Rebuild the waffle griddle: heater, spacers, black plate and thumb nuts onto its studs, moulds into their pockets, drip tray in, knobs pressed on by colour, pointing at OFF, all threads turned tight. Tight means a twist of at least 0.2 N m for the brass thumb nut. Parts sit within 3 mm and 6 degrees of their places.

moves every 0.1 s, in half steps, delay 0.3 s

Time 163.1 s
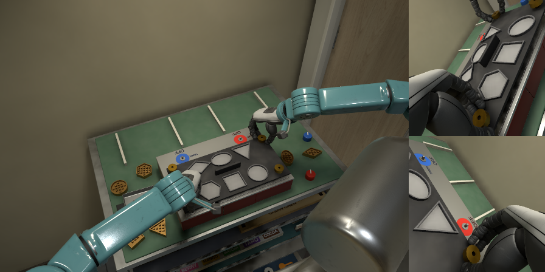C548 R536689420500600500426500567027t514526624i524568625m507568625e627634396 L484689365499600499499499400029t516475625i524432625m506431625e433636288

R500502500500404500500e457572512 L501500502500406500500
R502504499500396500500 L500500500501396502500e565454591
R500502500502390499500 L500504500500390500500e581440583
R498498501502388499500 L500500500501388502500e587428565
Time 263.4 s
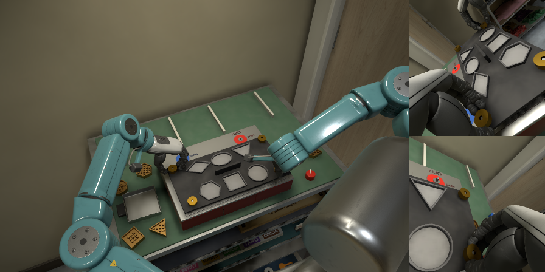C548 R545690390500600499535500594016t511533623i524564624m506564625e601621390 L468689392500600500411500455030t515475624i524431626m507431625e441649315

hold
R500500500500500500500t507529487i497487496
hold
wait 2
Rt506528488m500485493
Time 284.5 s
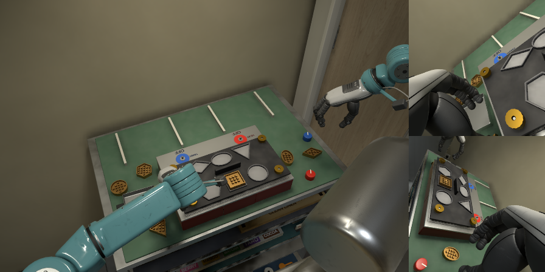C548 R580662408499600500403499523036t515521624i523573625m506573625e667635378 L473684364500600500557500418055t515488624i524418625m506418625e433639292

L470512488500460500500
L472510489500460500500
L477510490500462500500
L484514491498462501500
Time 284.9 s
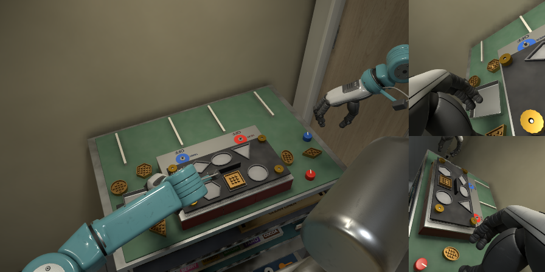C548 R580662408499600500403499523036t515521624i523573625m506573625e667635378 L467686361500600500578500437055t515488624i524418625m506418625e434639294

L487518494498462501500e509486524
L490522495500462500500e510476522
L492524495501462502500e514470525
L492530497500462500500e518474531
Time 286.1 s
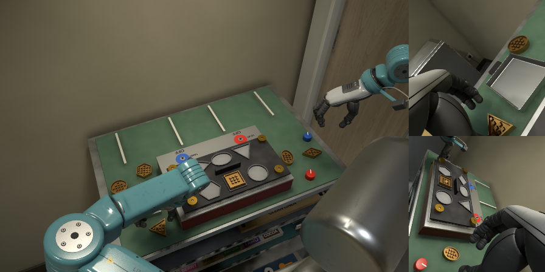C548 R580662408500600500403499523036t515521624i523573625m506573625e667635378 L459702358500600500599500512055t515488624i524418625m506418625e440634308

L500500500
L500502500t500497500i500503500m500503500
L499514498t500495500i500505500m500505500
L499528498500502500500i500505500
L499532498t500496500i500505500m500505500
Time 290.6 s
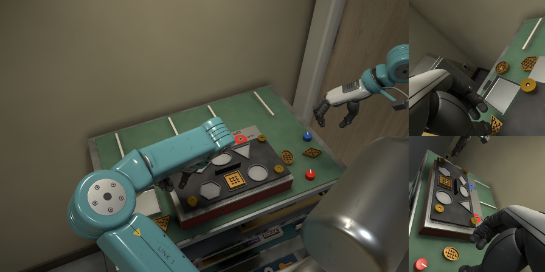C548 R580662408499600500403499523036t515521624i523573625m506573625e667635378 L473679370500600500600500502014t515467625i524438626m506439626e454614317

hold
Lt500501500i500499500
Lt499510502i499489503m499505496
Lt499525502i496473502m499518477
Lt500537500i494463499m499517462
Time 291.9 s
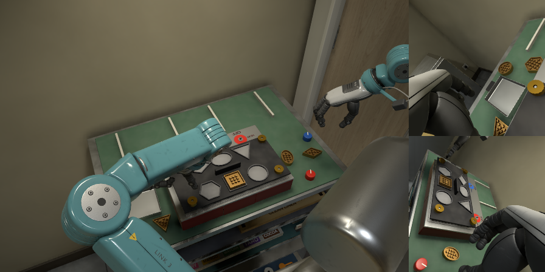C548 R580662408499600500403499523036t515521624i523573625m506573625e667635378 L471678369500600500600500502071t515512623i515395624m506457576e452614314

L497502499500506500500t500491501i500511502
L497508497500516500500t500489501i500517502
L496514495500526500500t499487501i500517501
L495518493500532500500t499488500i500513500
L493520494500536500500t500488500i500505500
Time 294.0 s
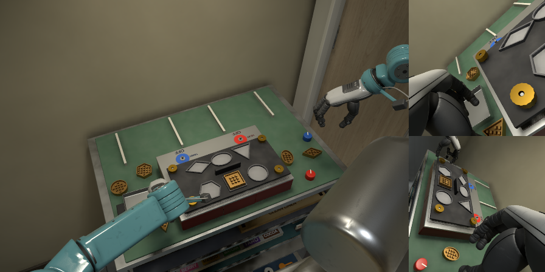C548 R580662408499600500403499523036t515521624i523573625m506573625e667635378 L466696363500600500544500410038t515489624i515417625m506456574e433633284

L496520495500534500500e495534470
L496526495500524500500e499526481
L497528497500512500500
L499518498
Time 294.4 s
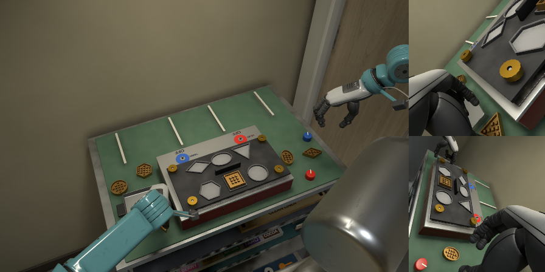C548 R580662408499600500403499523036t515521624i523573625m506573625e667635378 L464700362500600500518500402038t515489624i515417625m506456574e431640276

L500506500
hold
hold
L500510500499500498500
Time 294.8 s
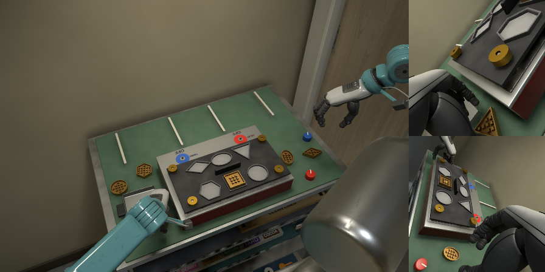C548 R580662408499600500403499523036t515521624i523573625m506573625e667635378 L464704361500600500510501400038t515489624i515417625m506456574e431644273

L499520498499502498500
L499524498
L500524500
L500524500
L500520500
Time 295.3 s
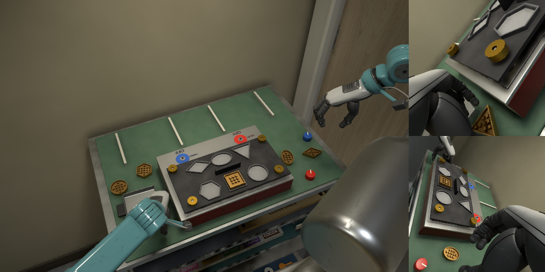C548 R580662408499600500403499523036t515521624i523573625m506573625e667635378 L464706361500600500509500400038t515489624i515417625m506456574e431644273

hold
hold
L500500500
hold
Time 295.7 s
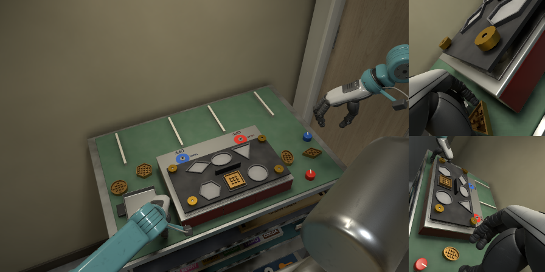C548 R580662408499600500403499523036t515521624i523573625m506573625e667635378 L464711361501600500509500400038t515489624i515417625m506456574e431646274

Lt500498500i500503500
Lt500496500i500505500
Lt500496500i500505500
Lt500496500i500505500
Lt500496500i500505500
Lt500496500i500505500
Lt501500500i500501500
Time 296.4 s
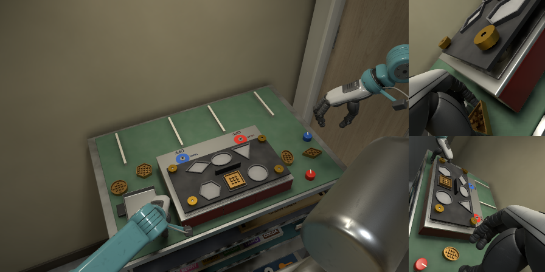C548 R580662408499600500403499523036t515521624i523573625m506573625e667635378 L464711361500600500509500400033t515487624i515421625m506456574e431646274

Lt501496499i501504499m500500499
Lt501492499i501508499m500500497
Lt500489499i501510499
Lt500490499m500500497
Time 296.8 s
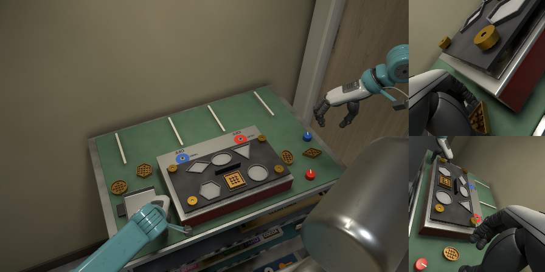C548 R580662408499600500403499523036t515521624i523573625m506573625e667635378 L464711361500600500509500400030t515485625i515424626m506456574e431646274

Lt500490499i500509499m500500497
Lt500492499i500508499m500500497
Lt500497500i500504500m500500497
Li500501500m500500497
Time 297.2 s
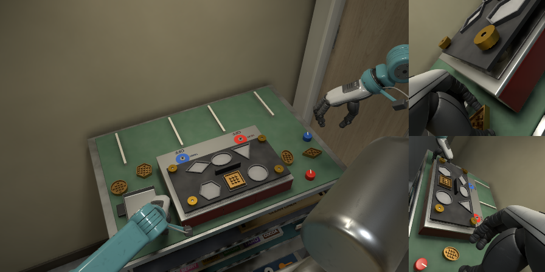C548 R580662408499600500403499523036t515521624i523573625m506573625e667635378 L464711361500600500509500400020t515478624i516431625m506456571e431646274

Li500501500
L500498489t500499500
L498496479
L497498475t499498501i499501501m500500508
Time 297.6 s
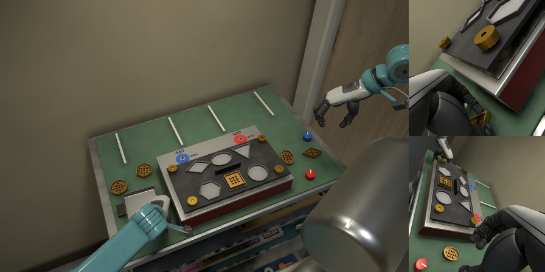C548 R580662408499600500403499523036t515521624i523573625m506573625e667635378 L464711361500600500509500400010t516471623i516437624m506456567e431646274

L496502478
L499504485t500497501i500502501
L500502494t500496500i500502500
Lt500495500i500499500
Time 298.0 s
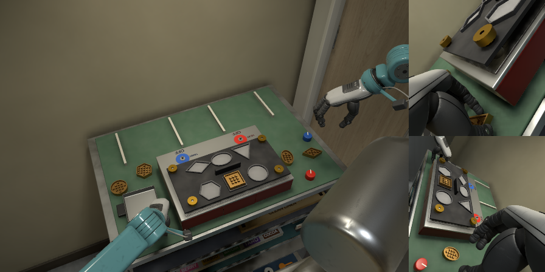C548 R580662408499600500403499523036t515521624i523573625m506573625e667635378 L464711357500600500509500400009t516471624i516438625m506457567e431647270

L500500500t500495500
Lt500503500
Lt500510500i500493500
Lt500516500i500488500
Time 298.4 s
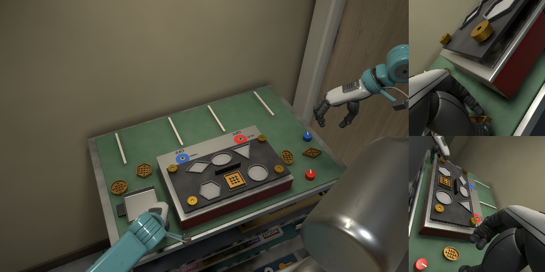C548 R580662408499600500403499523036t515521624i523573625m506573625e667635378 L463711355500600500509500400005t515467624i516439625m506456574e431648268

Lt500518500i500483500
L500498500t500516500i500485500
L500486500
L500474500
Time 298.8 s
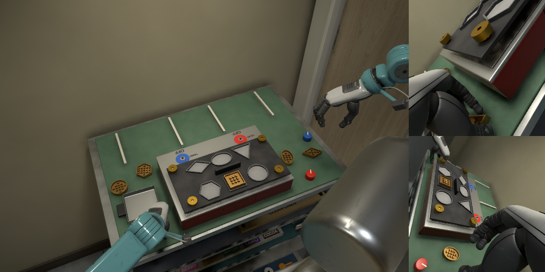C548 R580662408499600500403499523036t515521624i523573625m506573625e667635378 L464711355500600500509500400014t515474625i516432625m506456574e431648268

L500468500
L500470500
L500480500
hold
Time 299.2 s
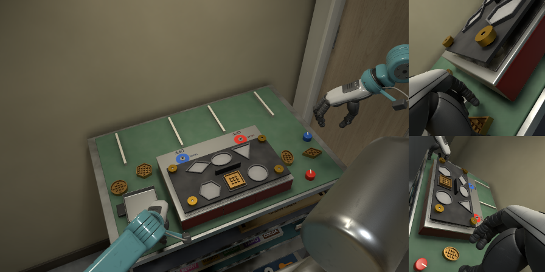C548 R580662408499600500403499523036t515521624i523573625m506573625e667635378 L463709355500600500509500400037t515489625i515418625m506456574e431648267

hold
L500500500
L500498500
L500484500
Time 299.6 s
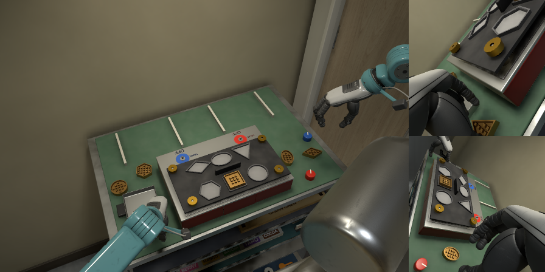C548 R580662408499600500403499523036t515521624i523573625m506573625e667635378 L464704355501600500509500400038t515489625i515417625m506456574e431647267

L500466500
L498442501501500502500
L494424500
L492414501
L492418501
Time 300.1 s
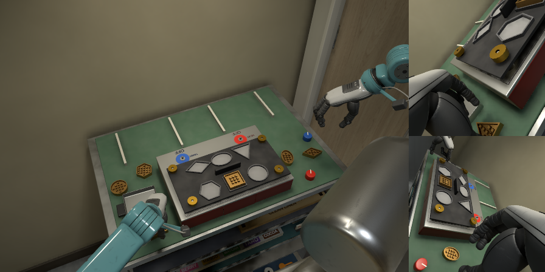C548 R580662408499600500403499523036t515521624i523573625m506573625e667635378 L463699355500600500509500400038t515489625i515417625m506456574e431646266

L494434502498500501500
L496454501
L498476501
hold
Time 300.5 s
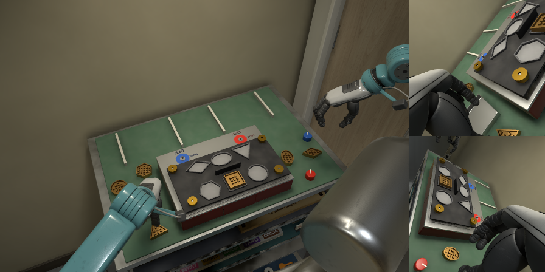C548 R580662408499600500403499523036t515521624i523573625m506573625e667635378 L462682356500600501509501400038t515489625i515417625m506456574e432643266

hold
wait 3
Lt500502500i500496500m500500503
Lt500509501i503489501m499497520
Lt500516500i505483500m498480540
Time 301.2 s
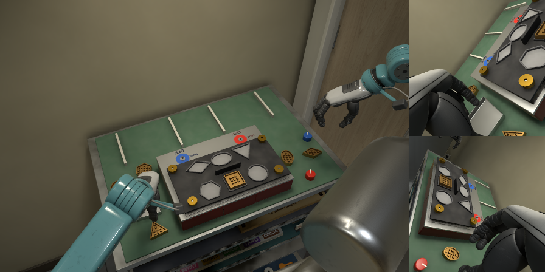C548 R580662408499600500403499523036t515521624i523573625m506573625e667635378 L462678356499600500509500400038t515489625i515417625m506456574e432641267

Lt500519498i506484499m500447546
Lt500515497i506488498m501446531
Lt500509498i504493498m502457512
Li502496499m501479501
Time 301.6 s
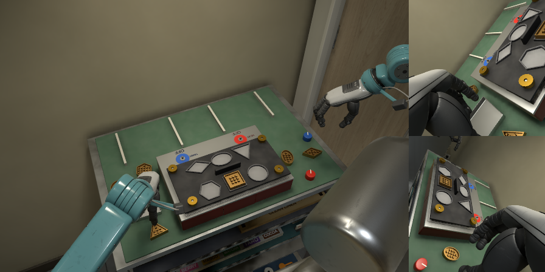C548 R580662408499600500403499523036t515521624i523573625m506573625e667635378 L462678356499600500509500400059t515501625i519404626m505449604e432641267

hold
hold
hold
hold
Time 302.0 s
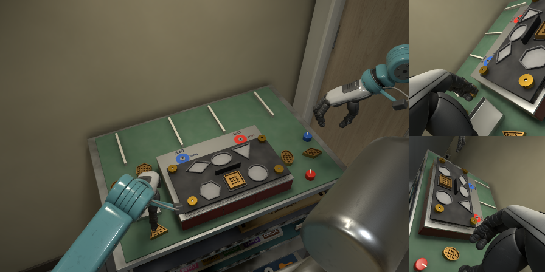C548 R580662408499600500403499523036t515521624i523573625m506573625e667635378 L462678356499600500509500400096t515513623i524394624m506396626e432641267

L500502500500506500500t500492502i500507502m500502500
L500506500500514500500t500486502i500512502m500508500
L498512501500522500500t500484501i500515501m500512500
L498514501500530500500t500488500i500511500m500512500
L497516499500534500500t500490500i500509500m500512500
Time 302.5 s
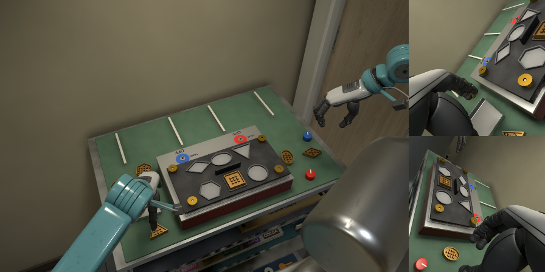C548 R580662408499600500403499523036t515521624i523573625m506573625e667635378 L462678356499600500507500400096t515512623i524395624m506394625e432641267

L497518499500536500500t500495500i500508500m500512500e503504492
L498518501500536500500t500494500i500503500m500506500e501500497
L498518501500538500500i500502500m500505500
L498518501500538500500t500498500i500499500m500501500
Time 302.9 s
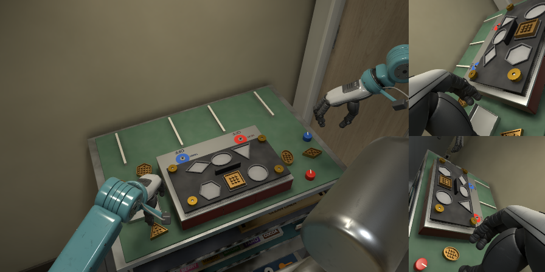C548 R580662408499600500403499523036t515521624i523573625m506573625e667635378 L461681356499600500484500401067t515493625i523412626m506410625e432643265

L498518501500536500500t500495500i500502500m500503500
L498518501500536500500t500499500
L498518501500538500500t500497500i500500499
L498518501500538500500t500501500i500501500
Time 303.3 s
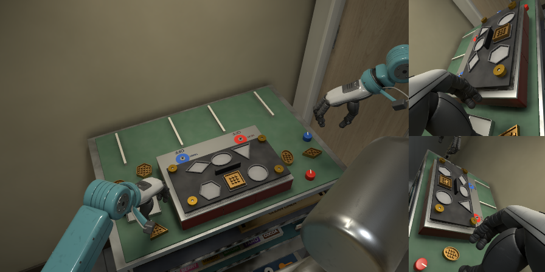C548 R580662408499600500403499523036t515521624i523573625m506573625e667635378 L461685356499600500458500409059t515489624i523415626m506416626e432644265

L499518498500536500500
L499518498500536500500
L498518501500538500500t500501500
L496518501500538500500e498492529
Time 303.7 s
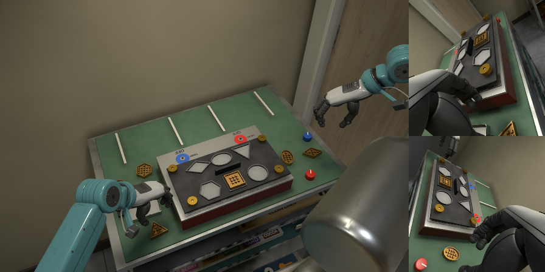C548 R580662408499600500403499523036t515521624i523573625m506573625e667635378 L460689356500600500435500424055t515487625i523417625m506418626e431644269

L498518501500536500500e500492528
L498516501501536502500e501494530
L498518501500538500500
L498518501500538500500
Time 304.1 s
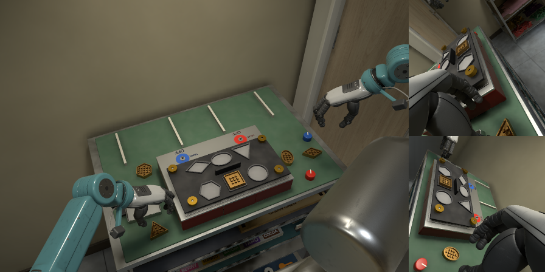C548 R580662408499600500403499523036t515521624i523573625m506573625e667635378 L460693356500600500417501444056t515488625i523417626m506418626e431644274

L497520499500536500500
L497518499500536500500
L498518501498536501500
L498518501499534503500
